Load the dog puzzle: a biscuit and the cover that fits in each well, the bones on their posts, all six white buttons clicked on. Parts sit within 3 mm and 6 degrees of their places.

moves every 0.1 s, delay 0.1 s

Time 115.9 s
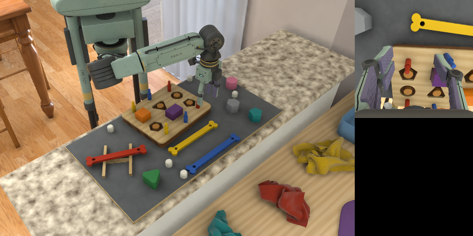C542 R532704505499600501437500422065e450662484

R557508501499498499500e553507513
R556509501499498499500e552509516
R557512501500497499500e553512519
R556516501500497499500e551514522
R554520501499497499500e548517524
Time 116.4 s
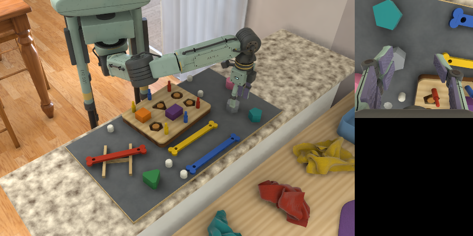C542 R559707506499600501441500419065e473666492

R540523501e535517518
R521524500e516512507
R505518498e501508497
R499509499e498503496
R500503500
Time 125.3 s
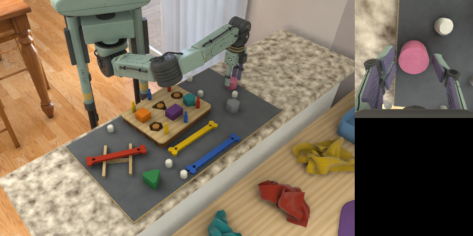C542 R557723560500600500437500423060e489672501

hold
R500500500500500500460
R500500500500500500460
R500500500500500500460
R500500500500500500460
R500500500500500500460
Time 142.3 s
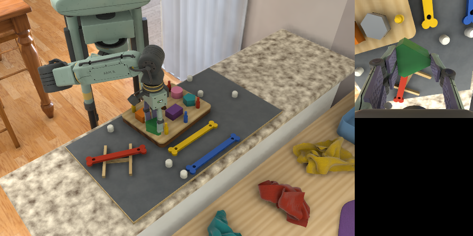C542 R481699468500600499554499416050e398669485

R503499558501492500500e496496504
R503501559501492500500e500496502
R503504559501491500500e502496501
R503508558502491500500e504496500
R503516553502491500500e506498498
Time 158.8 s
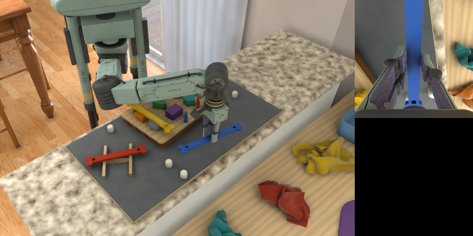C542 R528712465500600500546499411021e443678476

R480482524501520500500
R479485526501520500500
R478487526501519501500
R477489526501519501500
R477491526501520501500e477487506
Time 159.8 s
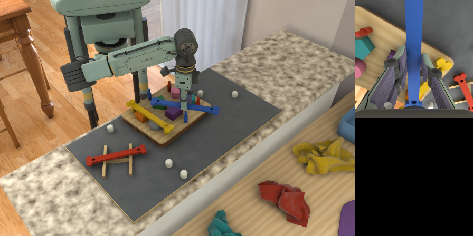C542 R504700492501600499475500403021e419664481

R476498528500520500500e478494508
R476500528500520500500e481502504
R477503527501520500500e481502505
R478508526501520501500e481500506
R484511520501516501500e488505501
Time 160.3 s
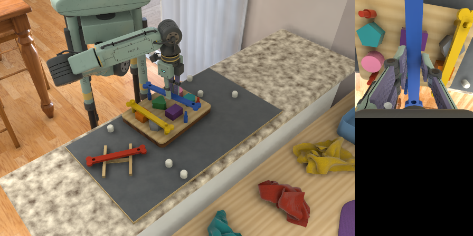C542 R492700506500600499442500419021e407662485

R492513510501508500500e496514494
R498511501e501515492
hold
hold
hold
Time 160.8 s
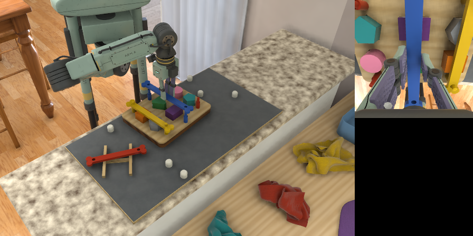C542 R488705510500600500433500426021e405666484

R501505500
R501510501
R501511501
R500510500
R500512500
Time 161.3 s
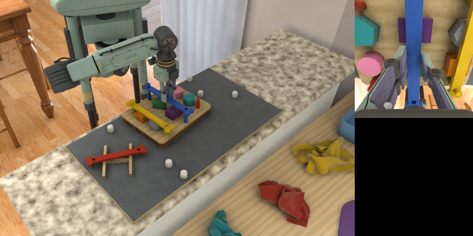C542 R489708510500600500433500425021e405667483

R500515500
R500513500
R500508501500500500500
R500504500
hold
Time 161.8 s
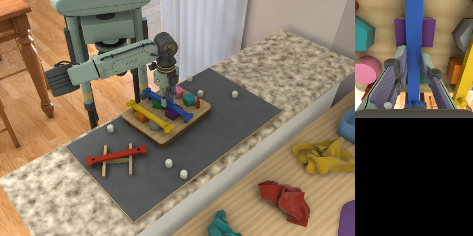C542 R488714510500600500433500426021e404670482

hold
R501502500500500500513
hold
R500501500
hold
hold
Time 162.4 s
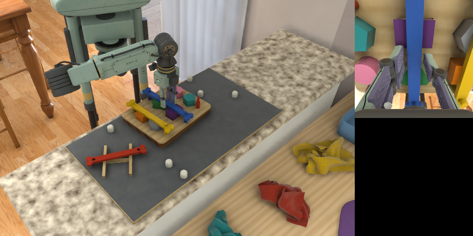C542 R489714510500600500433500426034e404670482

hold
R500494500
R500484500
R495479493500496500500
R485483481500489500500e486507502
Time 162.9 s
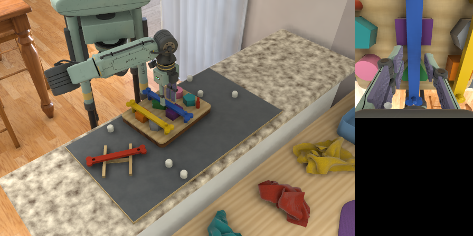C542 R488710510500600500434500425034e405669483

R477490471500485500500e477511505
R475495467500483500500e471507510
R474498466500482500500e469505513
R473500465500482500500e471502515
R474502466499482500500e473498517
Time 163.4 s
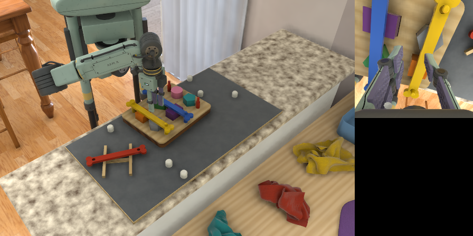C542 R475706492501600501461501408034e389673488

R474503466499482501500e477499515
R474503466499482501500e480498515
R474503465499482500500e481502513
R474503466499482500500e483500513
R474505466500482500500e486501511
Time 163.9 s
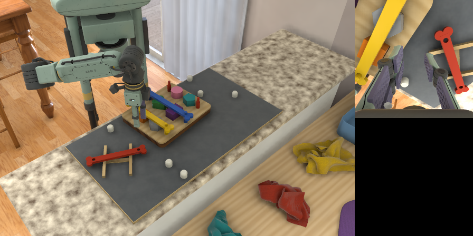C542 R462707474500600500493500400034e378673495

R474506467500482500500e487498512
R474507467499482500500e490502508
R474509467499482500500e492509503
R477514469499482500500e493507503
R482518476499486500500e494502505
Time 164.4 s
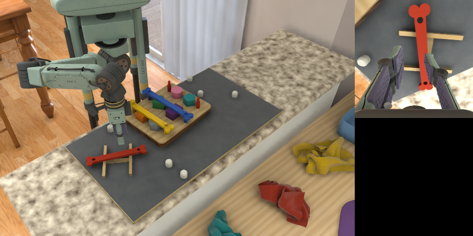C542 R450711458500600501522501402034e373675498

R491520488e496503503
R499515497
R501508501
R500502501
hold
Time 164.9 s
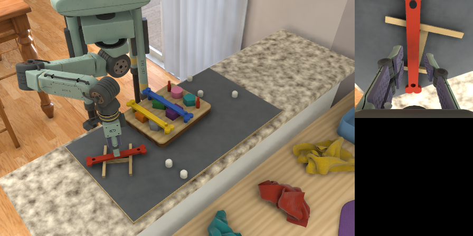C542 R446718453500600500531500405034e371677499

hold
R500510500500499500500
R499519501
R499519501
R500511500
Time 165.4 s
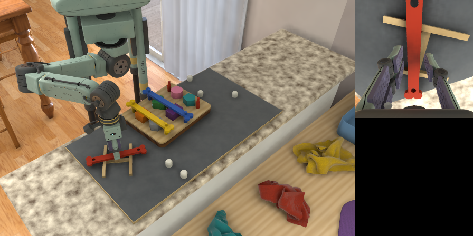C542 R446723453500600500532500405034e370680499

hold
R500501500
R500500500
hold
R500500500500500500466
R500500500
hold
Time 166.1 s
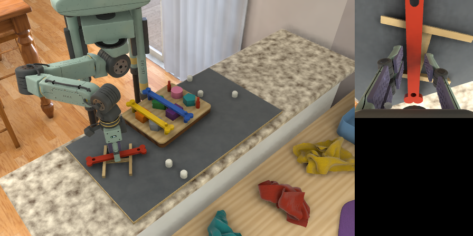C542 R446725453500600500531500405034e370681499

hold
hold
hold
hold
hold
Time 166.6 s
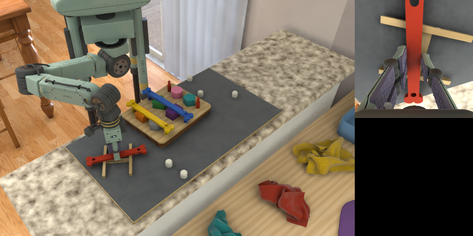C542 R446725453500600500531500405021e370681499

R500496500e501494501
R500477500e504485502
R502457503500501500500e508477502
R512456515500507500500e510473503
R524466529500514501500e511472503
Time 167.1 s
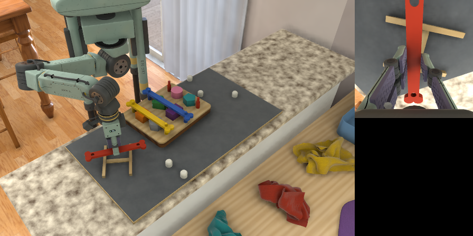C542 R446716454501600500531500405021e371676499

R532476539500517501500e513472503
R534484542501517500500e513474503
R535489543501518499500e515484497
R536491544501518499500e517493490
R537492546501518500500e522498484
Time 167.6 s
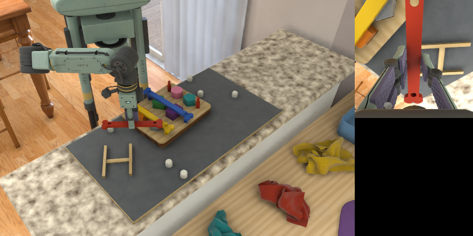C542 R462704473500600499502499400021e378663501

R536493545501518500500e526499481
R536494545501518500500e530497481
R536495544501518500500e535497480
R536497544501517500500e540502477
R537497545500518499500e546503477
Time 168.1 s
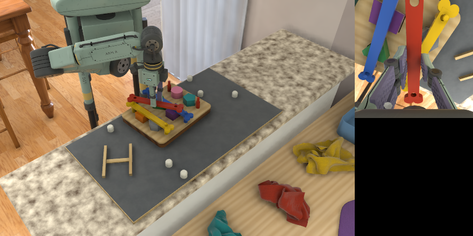C542 R482700500499600500466499406021e398660490

R537498545500518499500e549499482
R537500545501518499500e554500484
R536505544501518500500e557505485
R533509540501517500500e553504491
R521512525500510499500e531502496
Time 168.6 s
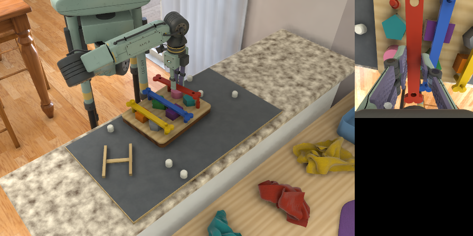C542 R499700522500600499440499420021e421660483

R508512509500504499500
R500508500
hold
hold
R500500500
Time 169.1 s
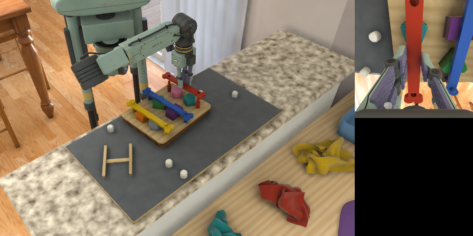C542 R504704528500600500433500426021e429661482

R500501500
R500505500
R500509500
R500510500
R500510500
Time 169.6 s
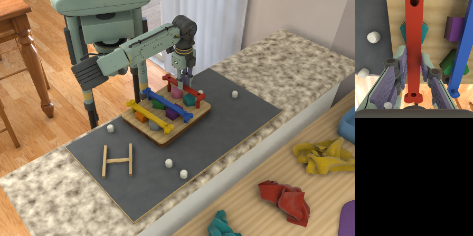C542 R504708528500600500433500426021e429663481

R500512500
R500514500
R500512500
R500509500
hold
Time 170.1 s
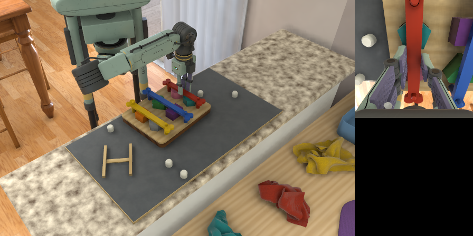C542 R504713528500600500433500426021e429665480

hold
R500501500501499500515
hold
hold
hold
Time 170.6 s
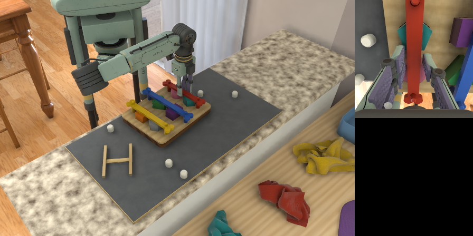C542 R504714528500600500434500425032e428666480

R500498500
R500489500
R501481503
R504481520e520496502
R507485539e536495504
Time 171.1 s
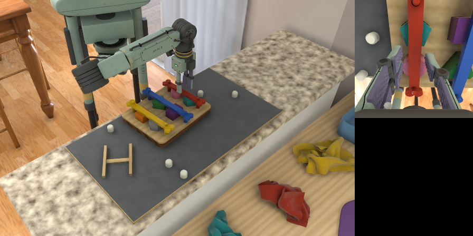C542 R504709529500600500434501425036e429664481

R510494549e547498505
R510501553e551498508
R510507553e555502511
R510510552500501500500e558508512
R509516549e555510515
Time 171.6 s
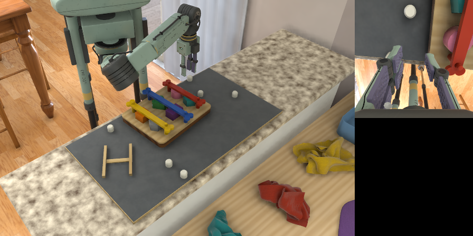C542 R509708556500600500434500425036e453663484

R508522545e545505517
R505523526e523503510
R502520509
R500512500
hold
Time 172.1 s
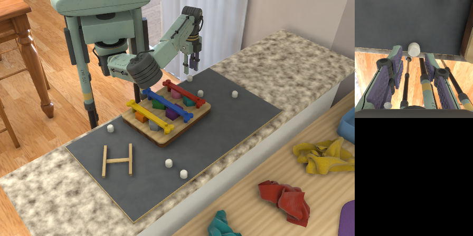C542 R511718571500600499433500426036e472666491

hold
R500500499
R500503499
R501514499e509520496
R501525499e513529494
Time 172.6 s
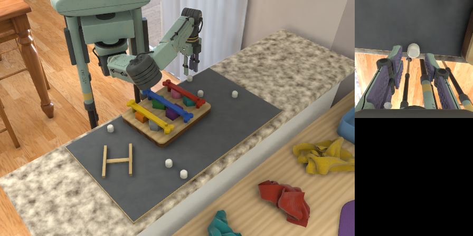C542 R511719571501600500433500426036e471667490

R501524500
R500513500
hold
R500501500
hold
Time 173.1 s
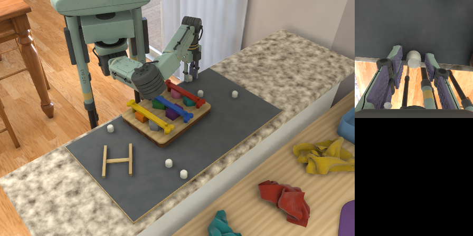C542 R512727571500600500433500426036e475675489

hold
R500500500500500501464
hold
hold
hold
hold
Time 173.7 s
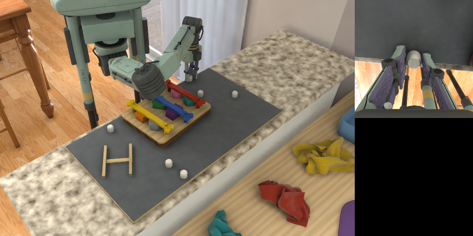C542 R512727571500600500433500426024e475675489

hold
hold
hold
R500498500
R500490500
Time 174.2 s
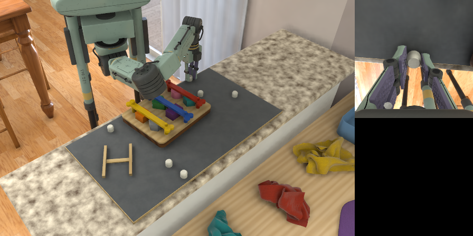C542 R512727571500600500433500426022e475675489

R498480498
R491470488
R483465477
R477465469
R473469466
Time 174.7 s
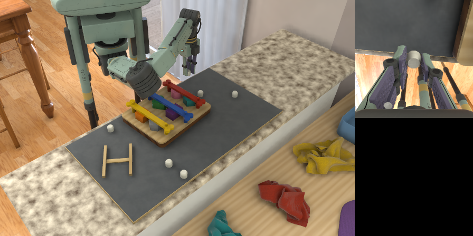C542 R508716566500600500433500426022e469672486

R472472464e451496485
R472475463e446492489
R470481461e439494491
R472490464e442500492
R483501478e465504495
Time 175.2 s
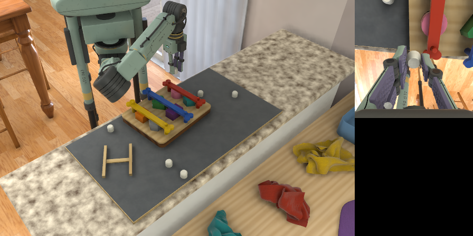C542 R494702547500600500433500426022e442671479

R494509492e487505497
hold
R500503500
R500501500500500499500
hold
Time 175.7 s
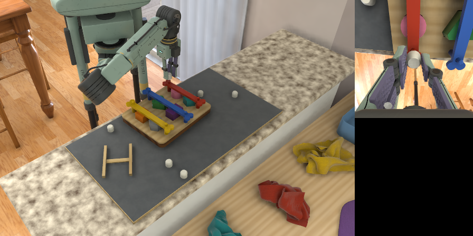C542 R489703541499600500433499426022e433672477

hold
R500504500
R500508501
R500509500e497500500
R500507500e493495502
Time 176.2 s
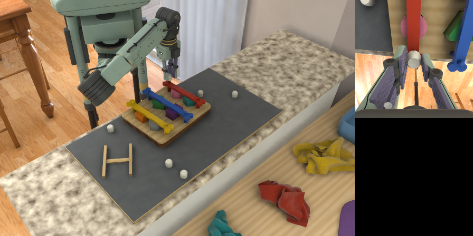C542 R490706541500600500433500426022e433673477

R501506500e491493503
R500506500e492493503
Re495496502
hold
hold
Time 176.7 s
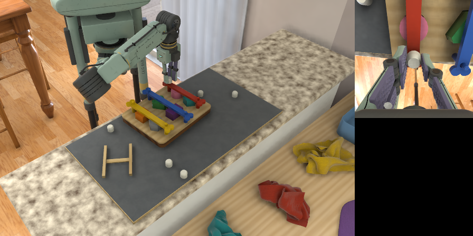C542 R490709541500600500433500426022e429671478

hold
R500506500
R500511500
R500512500
R500513500
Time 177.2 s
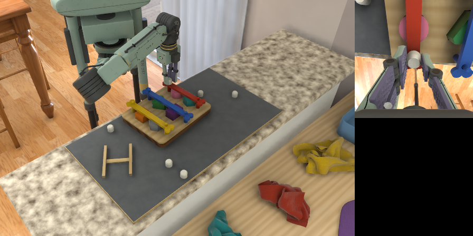C542 R490710541500600500433500426022e429672477

R501513500
hold
hold
hold
R501507499
R501503499
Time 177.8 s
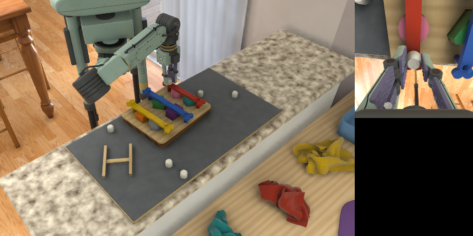C542 R489711541500600500433500426022e429672477

R501501499
R501499500
hold
hold
R501498499500500500514
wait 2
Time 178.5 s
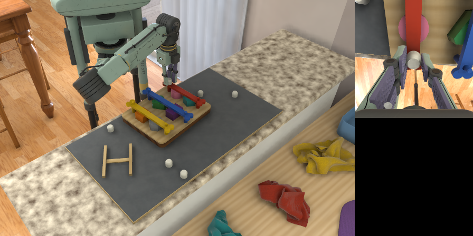C542 R489711541500600500433500426022e429672477

hold
hold
hold
R500495500
R500485500
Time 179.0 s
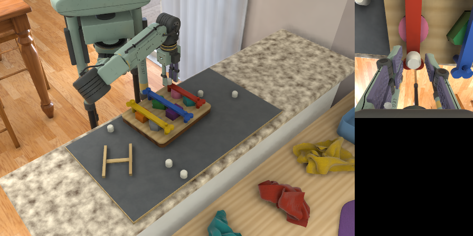C542 R490710541500600500433500426036e429671478

R508478501
R522478502
R534487502
R542500502
R543511502
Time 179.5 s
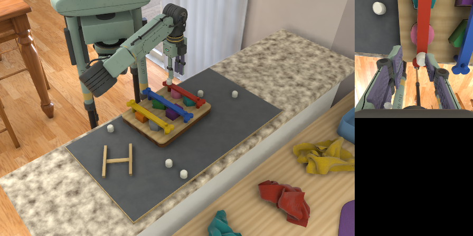C542 R500701542500600500433499426036e441665481

R543517502
R540521502
R536527502e527505504
R526529502
R512526501
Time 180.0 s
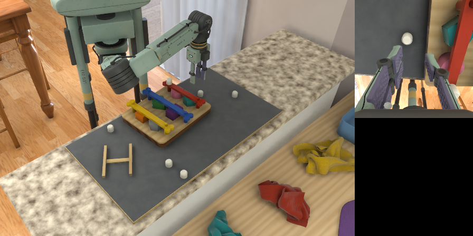C542 R521712543499600500433499426036e456667484

R503518500
R500508500
R500502500
hold
hold
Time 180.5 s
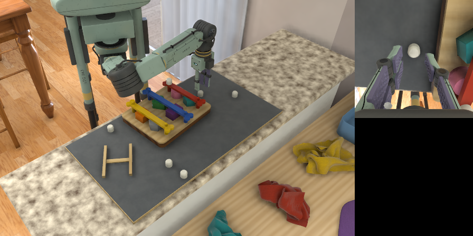C542 R523718543500600500433500426036e457669483

R500514500
R499526500
R499525500
R500513500
R500505500
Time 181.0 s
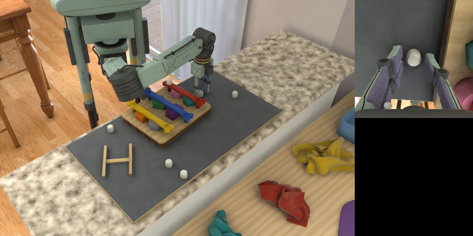C542 R523727543500600500433500426036e457673481

hold
hold
hold
R500500500500500500464
hold
hold
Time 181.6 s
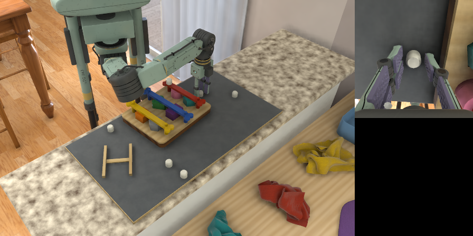C542 R523727543500600500433500426033e457673481

hold
hold
hold
hold
hold
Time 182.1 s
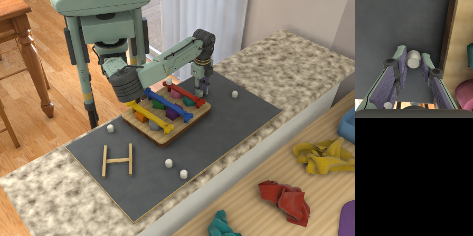C542 R523727543500600500433500426022e457673481

R500491500
R500476500e497487504
R499464492e491484504
R497458478e483488500
R494459464e477493497
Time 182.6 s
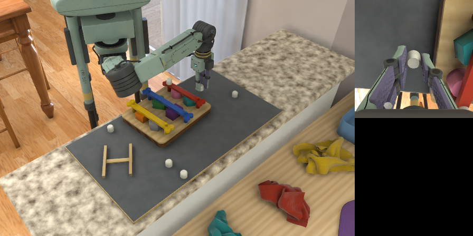C542 R522716541500600500433500425022e456669482

R493464456e475496496
R493472452e476500495
R493481449e477504494
R494494461e483507495
R497505480500500500500e491508496
